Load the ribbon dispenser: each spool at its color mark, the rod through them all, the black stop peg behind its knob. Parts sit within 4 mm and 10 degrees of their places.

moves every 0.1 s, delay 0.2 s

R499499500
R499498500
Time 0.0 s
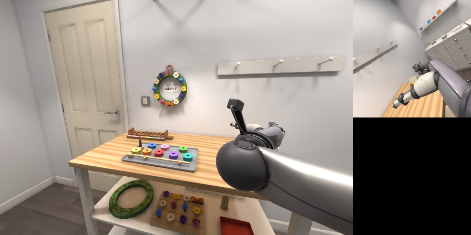C512 R550522331513498599599500487081t513490603i518589604m503590605r489590602e576535244 E513512

R499494500e500495500
R499488500e500488500
R499481500e500481500
R499475500e500475500
R499469500e499472500
R499466500e499470500
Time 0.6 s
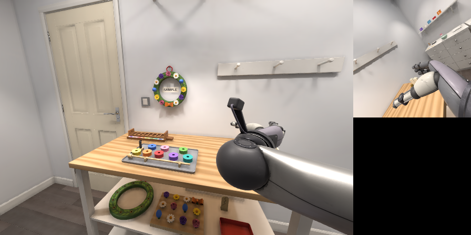C512 R554519329512499599599500488081t513490603i518589604m503590605r489590602e580533242 E513512

R498465500e499469500
R498467500e499469500
R498468500e500470500
R499469500e500470500
R499469500e500470500
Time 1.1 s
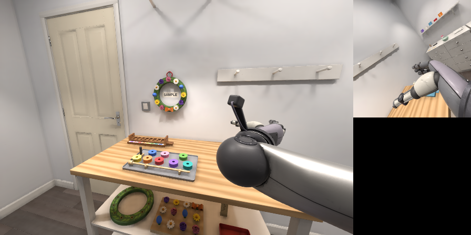C512 R555516331513499599599500487081t513490603i518589604m503590605r489590602e581531244 E513512

R499471500e500470500
R499471500e500470500
R499470500e500470500
R499469500e500470500
R499470500e500470500
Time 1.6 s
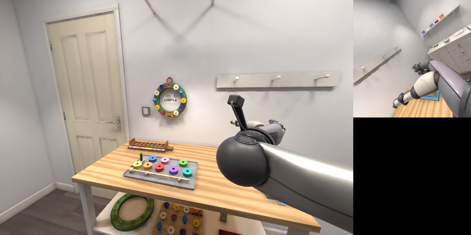C512 R555519331512499599599500488081t513490603i518589604m503590605r489590602e581532244 E513512

R498469499e500470500
R498470499e500470500
R499469500e500470500
R499470500e500470500
R499470500e500470500
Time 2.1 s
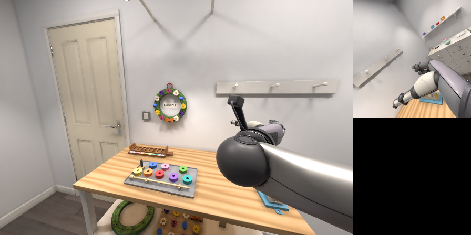C512 R557519333514499599599500486081t513490603i518589604m503590605r489590602e582533246 E513512

R499472500e500471500
R499475500e501472500
R499481500e502477501
R499488500e501484501
hold
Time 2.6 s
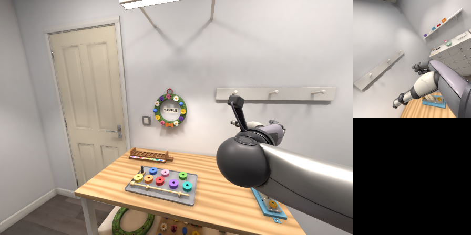C512 R553522330513498599599500487081t513490603i518589604m503590605r489590602e579535243 E513511

hold
hold
hold
hold
B502504501
B506509504
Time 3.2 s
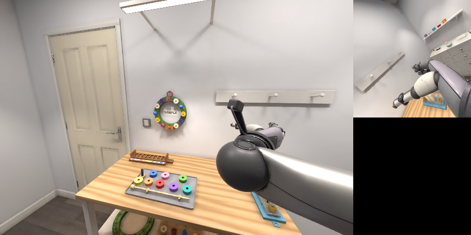C512 R553523329514499599599500486081t513490603i518589604m503590605r489590602e578536242 E513512

B510516506
B514522508
B518528510
B521533512
B524539514
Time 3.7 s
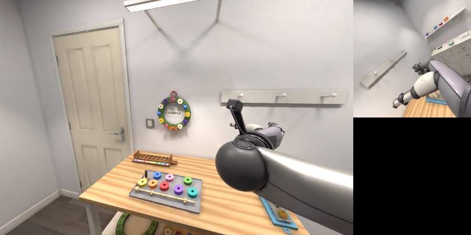C511 R547521334512498599599500488081t513490603i518589604m503590605r489590602e575534246 E513512

B526544516
R497499501 B529548518
B532552519
B534555520
B535559522
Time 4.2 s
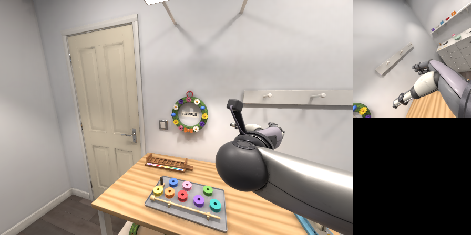C512 R543522339510498599599500490081t513490603i518589604m503590605r489590602e574535250 E513512

B537561523
B538563523
B539564523
B539565524
B540565524
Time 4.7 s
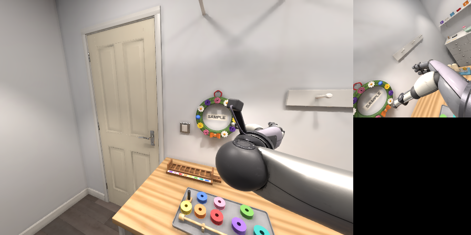C512 R541524339511499599599500489081t513490603i518589604m503590605r489590602e571537249 E513512

B539564524
B538563523
B537562522
B536560522
B534556521
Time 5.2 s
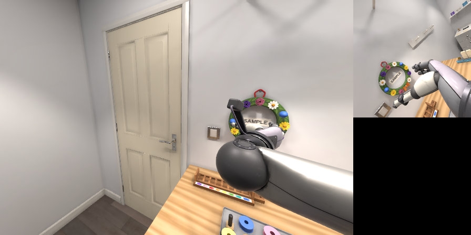C511 R540520343510499599599500490081t513490603i518589604m503590605r489590602e571534254 E513512

B532552519
B530549518
B528545516
B525540515
B521534513
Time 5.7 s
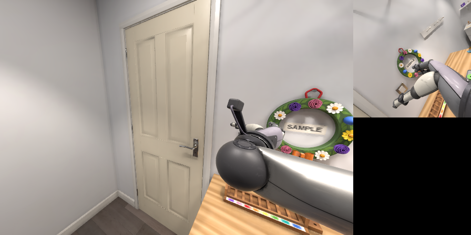C510 R549521334511499599599500489081t513490603i518589604m503590605r489590602e577534247 E513512

B517529511
B514523508
B511517506
B507510504
B503505502
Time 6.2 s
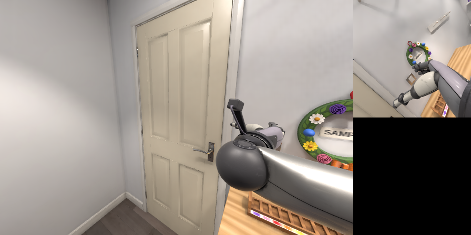C511 R552517333512499599599500488081t513490603i518589604m503590605r489590602e580530245 E513512

hold
hold
hold
hold
E499501
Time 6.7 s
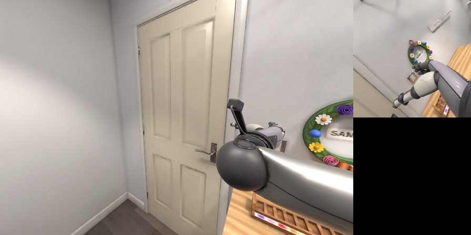C512 R554520330512499599599500488081t513490603i518589604m503590605r489590602e580533243 E513512

E486507
E460521
E426539
E393557
E367571
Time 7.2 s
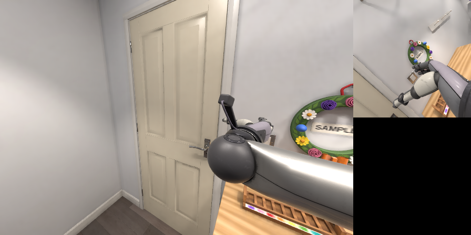C513 R550516333508499600600500492081t513490603i518589604m503590605r489590602e580529248 E506515

E353578
E352579
E365572
E390559
E424540
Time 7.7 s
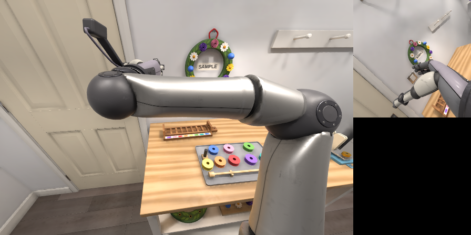C533 R472514341446499584584500554081t513490603i518589604m503590605r489590602e549527291 E461539

hold
hold
hold
hold
hold
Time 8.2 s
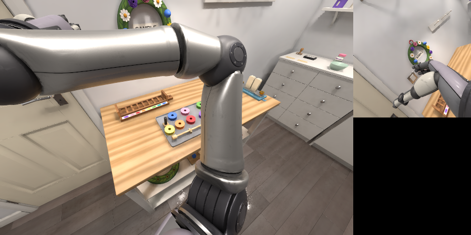C546 R430508324417499556556500583081t513490603i518589604m503590605r489590602e520521309 E450545

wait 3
Ri501500500r500493501
Rm501500500r500468497
Ri502500500m502500500r501447475
Rr502455458
Rr501477462
Rr501495479
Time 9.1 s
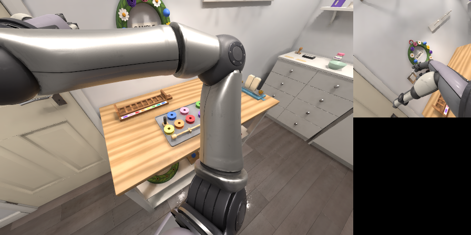C546 R430508324417499555555500583081t513490603i520589604m505590605r491538580e519521309 E450545

hold
Rr501500495
Rr500501496
R498498500501499501500
R496496503502496502500r500500499
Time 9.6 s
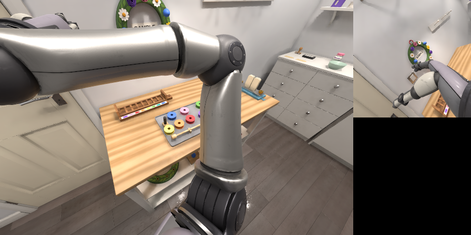C546 R430508324417499555555500583081t513489603i520589604m505590605r492533557e519521309 E450545

R494493507503493504500e504509510
R492489511505490507500e506515516
R491486514508487509500e508520520
R492482517511485510500e511525523
R494479519515483511500e515530526
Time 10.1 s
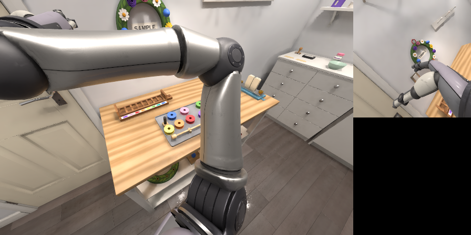C546 R427505327412491547547500588081t513489603i520589604m505590605r492534555e521524313 E450545

R499478521518482512500e518535528
R505479523522482511500e522540528
R512482523526484510500e526545526
R519487522531486507500e531549523
R525495520535489503500e535552519
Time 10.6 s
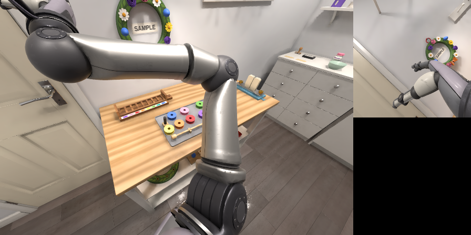C546 R426497334407472524529486595081t513489603i520589604m505590605r492534555e527537323 E450545

R529506519539492498500e539554514
R531521517542496492500e544554507
R532537517544500484500e546553500
R531555517545504475500e551551492
R531573520544509467500
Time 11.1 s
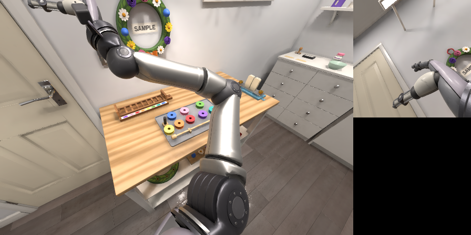C544 R442500344405469493515438577081t513489603i520589604m505590605r492534555e546558333 E450545

R532590526542513459500
R536604533539516451500
R544614541534519445500
R556619547529522440500
R571618551524525437500e547510457
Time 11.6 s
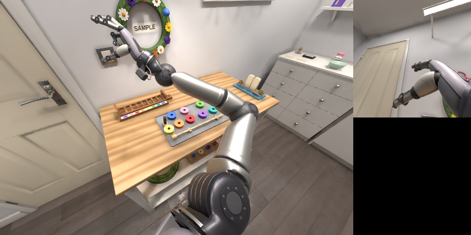C544 R454535356403523506480407532081t513489603i520589604m505590605r492534555e567574325 E450545

R587611551519528436500e543501455
R601600548514529437500
R611584542511529439500
R616567534508529443500
R614550525505528448500
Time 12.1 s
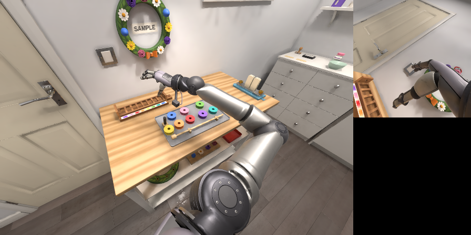C544 R488579377457577546424441527081t513489603i520589604m505590605r492534555e583576308 E450545

R607534516504527455500
R595521509503524461500
R579511504502520468500
R561505501501516476500
R541501499501511484500
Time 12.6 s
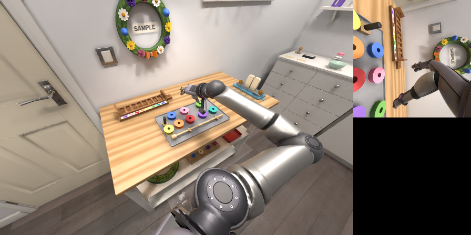C544 R531594385524580555416489553081t513489603i520589604m505590605r492534555e590572296 E450545

R523500499
R510499499500503495500
hold
hold
hold
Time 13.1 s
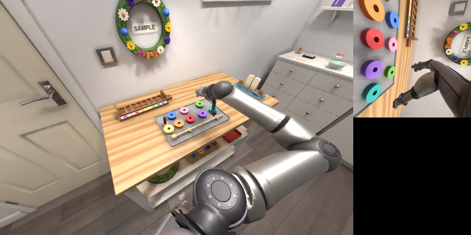C544 R542594385541575553421500561081t513489603i520589604m505590605r492534555e591570293 E450545

hold
hold
hold
R497499499
hold
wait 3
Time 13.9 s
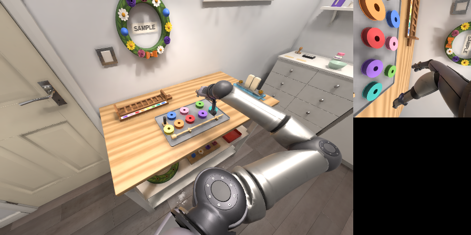C544 R542594385541575552421500561081t513489603i520589604m505590605r492534555e591570293 E450545

R498504500t500505501i500492501m500494500
R498511500t500510501m500490500
R498524500t500508501i500493501m500495500
R498536500t500505500i500497500m500495500
R497544500t500505501i500497500
R497547499t500514501i500492501m500492500r500500498
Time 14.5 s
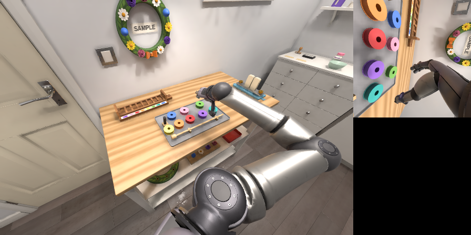C544 R542598385541575552421500561070t513498605i520581606m505582605r492534555e591571293 E450545

R497540499t499500500i500500499m500499500r499500500
R497529499t500496499i500502500r500500501
R498517499t500493499r500500501
hold
hold
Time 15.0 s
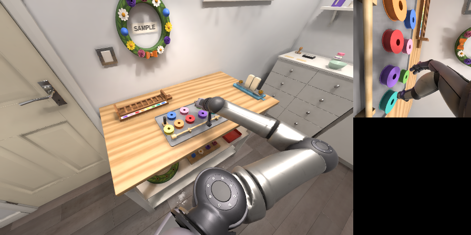C544 R541614385541575552421500561066t512501605i520579606m505579605r492534556e591573293 E450545

hold
hold
R499503499
R499508499
R499516498501500501500
R499522498
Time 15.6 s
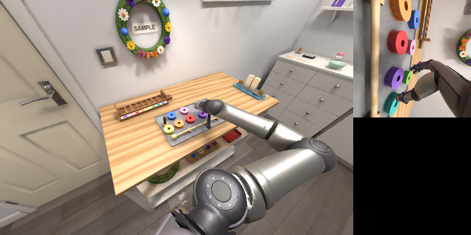C544 R541616385541575552421500561067t512500605i520579606m505579605r492534556e591573293 E450545

R499522498
R499518499500500500500
R498511499
R498506499
hold
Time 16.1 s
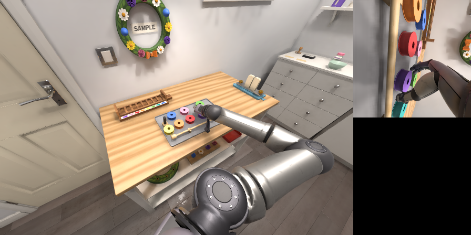C544 R541623384540575553421499561067t512500605i520579606m505579605r492534556e591575293 E450545

Rt500504500i500497500m500496500
Rt500512500i500490500m500488500
R499499500t500512500i500490500m500488500
Rt500505500i500490500m500495500
Ri500502500
